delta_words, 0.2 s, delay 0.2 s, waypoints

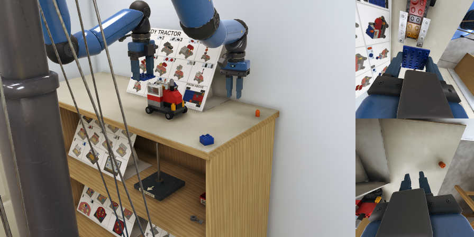R 192 387 1223, 0 100 0, 90 0 -45, 24. L -136 322 1280, -1 100 1, -61 0 -79, 63. Base. Camera 458, -1 36 93, 100 3 0

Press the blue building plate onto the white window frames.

R up 1 L right 55 up 10 near 25 tipaway 0 close 10 B500500500
